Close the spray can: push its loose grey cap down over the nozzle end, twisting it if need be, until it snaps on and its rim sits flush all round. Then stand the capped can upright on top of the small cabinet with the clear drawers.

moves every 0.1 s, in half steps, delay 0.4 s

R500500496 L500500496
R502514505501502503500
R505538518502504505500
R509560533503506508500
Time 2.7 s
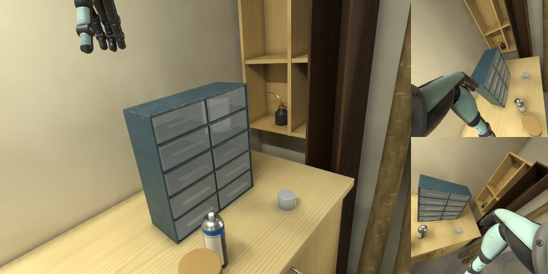C521 R561484345500600500504500600096t515488623i521606624m504606625r487607622e619484285 L462497354499600500496500400096t515512623i521394624m504394625r487393622e432503272

R510578545502506510500
R511588552503508512500
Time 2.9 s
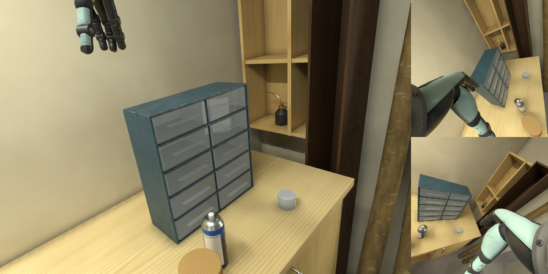C521 R561485346499600501505499600096t515488623i521606624m504606625r487607622e620484286 L462497354499600500496500400096t515512623i521394624m504394625r487393622e432503272

R510592554505510513500e538532545
R509590551505508513500e533532542
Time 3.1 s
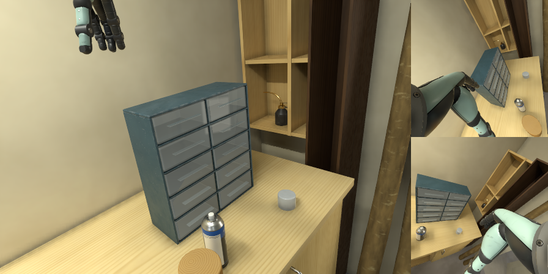C521 R562492349496600502507498600096t515488623i521606624m504606625r487607622e625486288 L462497354499600500496500400096t515512623i521394624m504394625r487393622e432503272

R508590548503508512500
R508590548503510512500
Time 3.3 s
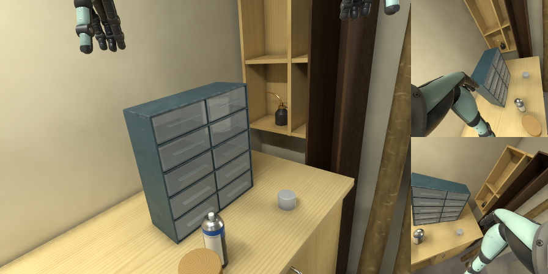C521 R563502356492600503510498599096t515488623i521606624m504606625r487607622e630489291 L462497354499600500496500400096t515512623i521394624m504394625r487393622e432503272

R509590551505510513500
R510592554505508513500e517538548
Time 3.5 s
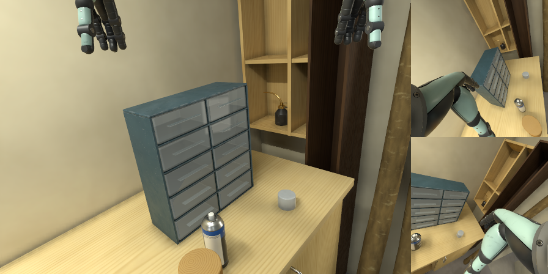C521 R564512362487599505513497599096t515488623i521606624m504606625r487607622e635492294 L462497354499600499496499400096t515512623i521394624m504394625r487393622e432503272

R511592552505508513500
R510590549505510513500
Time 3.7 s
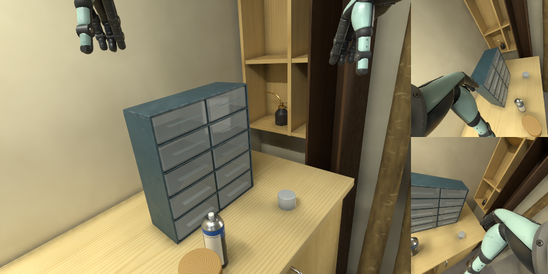C521 R564522368483598507517497598096t515488623i521606624m504606625r487607622e639495297 L462497354499600500496500400096t515512623i521394624m504394625r487393622e432503272

R510590549503510512500
R509590551503508512500
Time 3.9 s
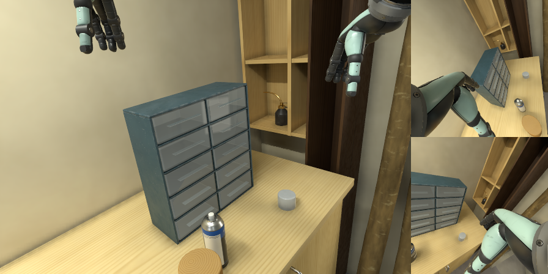C521 R565532374478597509521496598096t515488623i521606624m504606625r487607622e642499300 L462497354499600500496500400096t515512623i521394624m504394625r487393622e432503272

R509592551506508512500e496546551
R509592551506510512500e491546551
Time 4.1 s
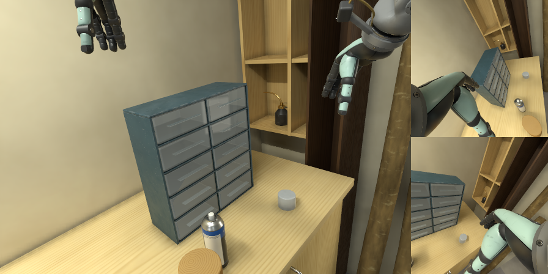C521 R566543380474596511525495597096t515488623i521606624m504606625r487607622e644502304 L462497354499600500496499400096t515512623i521394624m504394625r487393622e432503272

R507590550505510513500e491552556
R509590551505510513500e490558557
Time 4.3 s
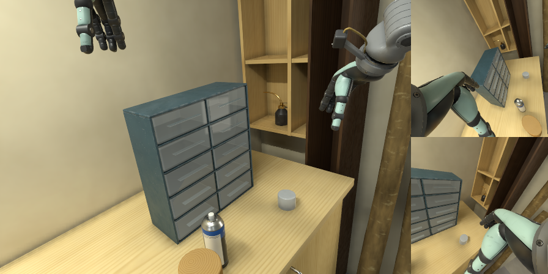C521 R567553387470594513528496596096t515488623i521606624m504606625r487607622e645507308 L462497354499600500496500400096t515512623i521394624m504394625r487393622e432503272

R509592551505510513500e488562557
R509592551505510513500
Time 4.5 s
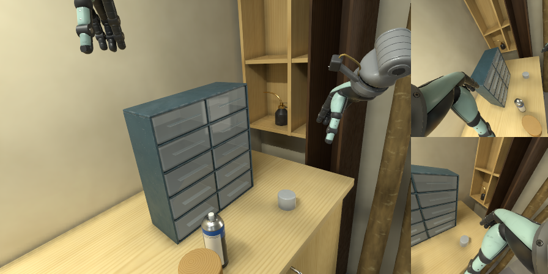C521 R568563393466593516531495595096t515488623i521606624m504606625r487607622e645511312 L462497354499600500496500400096t515512623i521394624m504394625r487393622e432503272

R509590551505510513500
R509592551505508513500
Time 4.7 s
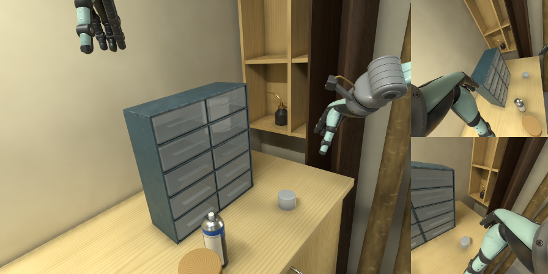C521 R569573399462591518535496594096t515488623i521606624m504606625r487607622e645515317 L462497354499600500496500400096t515512623i521394624m504394625r487393622e432503272

R509592551505508513500
R510592549506510512500
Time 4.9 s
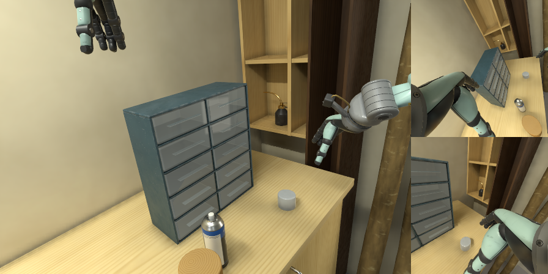C521 R570583405458588521539496592096t515488623i521606624m504606625r487607622e645522321 L462497354499600500496500400096t515512623i521394624m504394625r487393622e432503272

R510592549506510512500e470580543
R508588548505510513500e468582540
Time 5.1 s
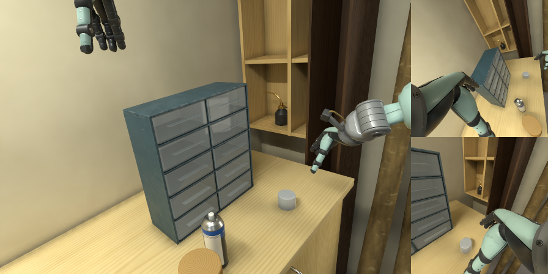C521 R570594412455586524542497591096t515488623i521606624m504606625r487607622e645529326 L462497354499600500496500400096t515512623i521394624m504394625r487393622e432503272

R507584545504510511500
R505574540504508511500
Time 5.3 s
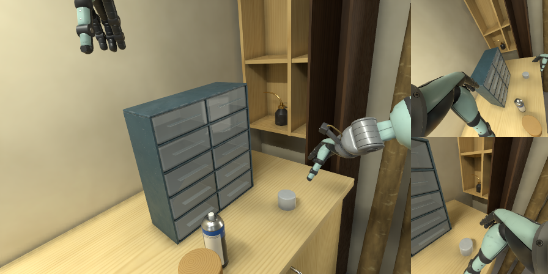C521 R572604418452583527545498589096t515488623i521606624m504606625r487607622e644537330 L462497354499600500496500400096t515512623i521394624m504394625r487393622e432503272

R505558531505506509500
R505534518
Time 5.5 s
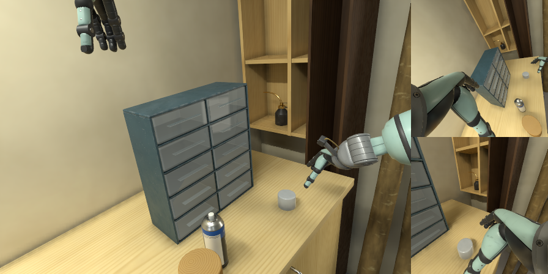C521 R572614424449581529548499588096t515488623i521606624m504606625r487607622e642545333 L462497354499600500496500400096t515512623i521394624m504394625r487393622e432503272

R503510504
hold
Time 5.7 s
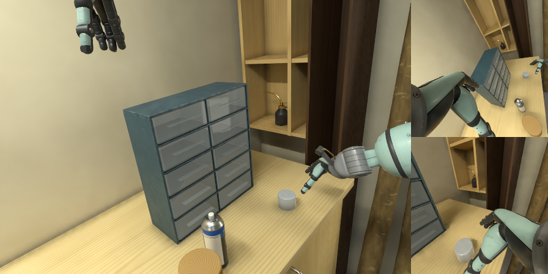C521 R573623429446578532551500586096t515488623i521606624m504606625r487607622e640553336 L462497354499600500496500400096t515512623i521394624m504394625r487393622e432503272

R501498494500502500500
hold
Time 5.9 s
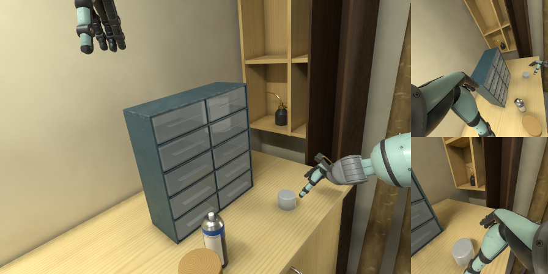C521 R573627432445577533552500586096t515488623i521606624m504606625r487607622e639558337 L462497354499600500496499400096t515512623i521394624m504394625r487393622e432503272

hold
hold
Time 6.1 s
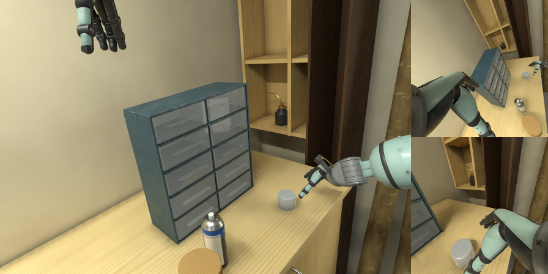C521 R574627432445577533552500586096t515488623i521606624m504606625r487607622e640558337 L462497354499600500496499400096t515512623i521394624m504394625r487393622e432503272

hold
R500498491
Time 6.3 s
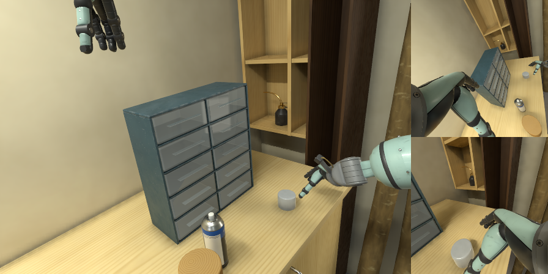C521 R573627432445577534552500585096t515488623i521606624m504606625r487607622e639558337 L462497354499600500496500400096t515512623i521394624m504394625r487393622e432503272

hold
hold
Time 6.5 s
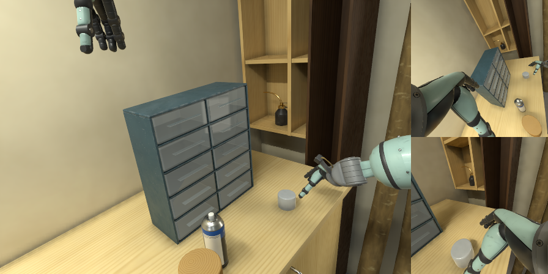C521 R574627432445577534552500585096t515488623i521606624m504606625r487607622e639558337 L462497354499600500496500400096t515512623i521394624m504394625r487393622e432503272

hold
R499502497
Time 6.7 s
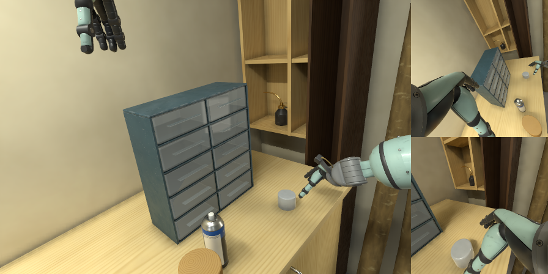C521 R573627432446577534552500585096t515488623i521606624m504606625r487607622e640558337 L462497354499600499496499400096t515512623i521394624m504394625r487393622e432503272

R490514502t500503501i500497501m500496500r500496500
R479530508t500505501i500495501m500495500r500495500
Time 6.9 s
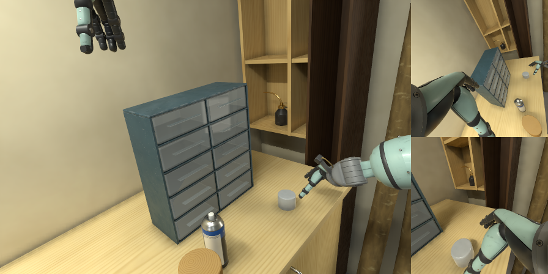C521 R574627432446577534553500585096t515488623i521606624m504606625r487607622e640558337 L462497354499600500496500400096t515512623i521394624m504394625r487393622e432503272

R471542515m500495500r500495500
R466548519t500504501i500495500m500495500r500495500
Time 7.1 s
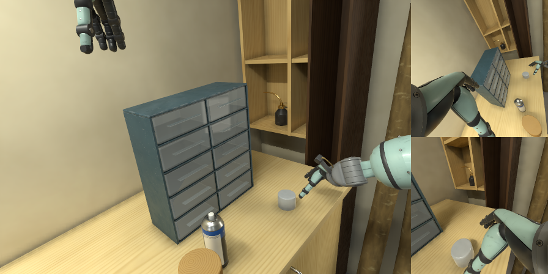C521 R573627432446577534552500585096t515488623i521606624m504606625r487607622e639558337 L462497354499600500496500400096t515512623i521394624m504394625r487393622e432503272

R465548517t500506500i500495500m500495500r500495500
R467544513500500500500i500495500m500495500r500495500
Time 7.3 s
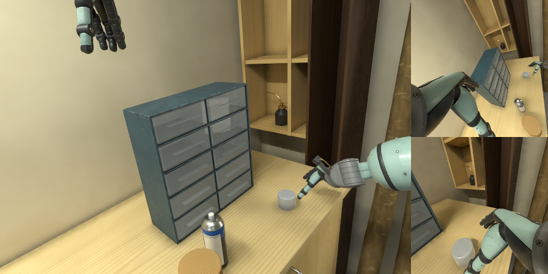C521 R571631433446577534552500585096t515490624i521603625m504603625r488603622e637560338 L462497354499600500496500400096t515512623i521394624m504394625r487393622e432503272

R474536508i500495500m500495500r500495500
R480528504t500504500i500495500m500495500r500495500e448550506
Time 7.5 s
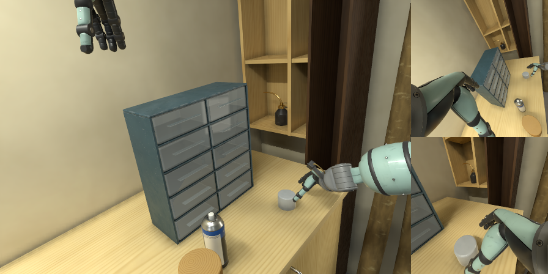C521 R568636436445577533552500585092t515493624i521600625m504601625r488601622e631565340 L462497354499600500496500400096t515512623i521394624m504394625r487393622e432503272

R489514499t500505500i500495500m500495500r500495500e463540502
Rt500506500i500495500m500495500r500495500e475526501
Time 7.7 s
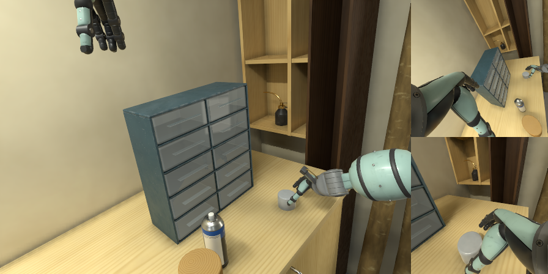C521 R564641438445577533552500585084t515498625i521596625m504597625r488597622e626569342 L462497354499600500496500400096t515512623i521394624m504394625r487393622e432503272

Rt500505500i500495500m500495500r500495500
Rt500505500i500495500m500495500r500495500
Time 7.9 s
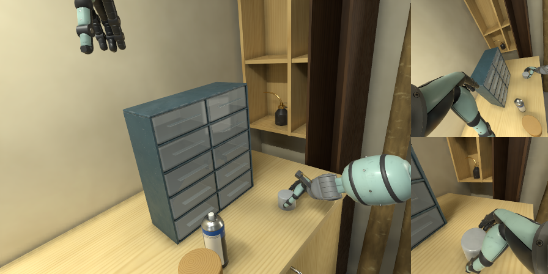C521 R561644440445577533552500585080t515499624i521593625m504594625r488594622e623573342 L462497354499600500496500400096t515512623i521394624m504394625r487393622e432503272

R502500492t500505500i500495500m500495500r500495500
Rt500505500i500495500m500495500r500495500
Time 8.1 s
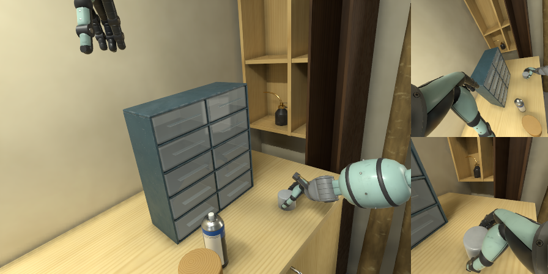C521 R561645440445577533552500585073t515503624i521590625m504591625r488591622e623574342 L462497354499600500496500400096t515512623i521394624m504394625r487393622e432503272

Rt499500500i500499500m500495500r500495500
Rt500499500m500495500r500495500
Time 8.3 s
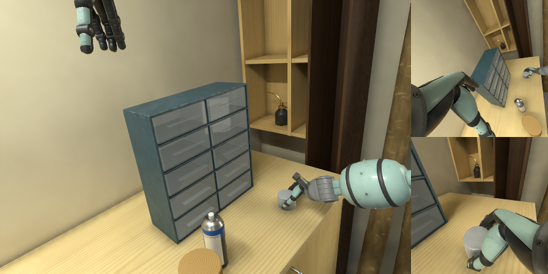C521 R561645440445577533552500585067t515505624i521587625m504588625r488588622e623574342 L462497354499600500496500400096t515512623i521394624m504394625r487393622e432503272

Rt500502500i500499500m499500500r500496500
Rt500508500i500496500
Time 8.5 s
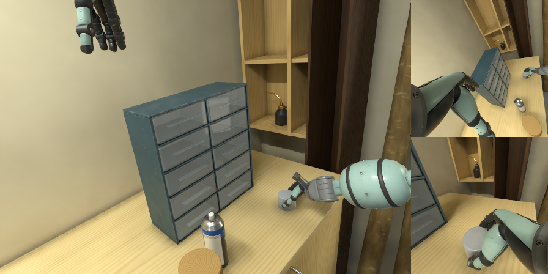C521 R561645440445577534552500585063t515507624i521585625m504585625r488585622e623575342 L462497354499600500496500400096t515512623i521394624m504394625r487393622e432503272

Rt500513500i500494500m500499500
Rt500513500i500493500m501497500
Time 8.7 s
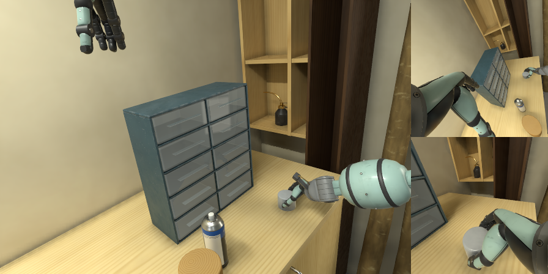C521 R561645440445577534552500585063t515506624i521585625m504583625r488582622e623575342 L462497354499600500496499400096t515512623i521394624m504394625r487393622e432503272

Ri500492499m501495499r500499500
Rr500498500
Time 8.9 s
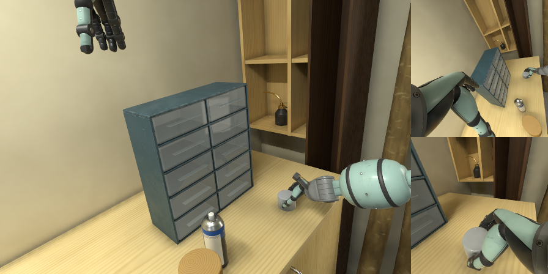C521 R561645440445577534552500585062t515507624i521584625m503584625r488580622e623575342 L462497354499600500496499400096t515512623i521394624m504394625r487393622e432503272

hold
R501498494t500511499i499493500
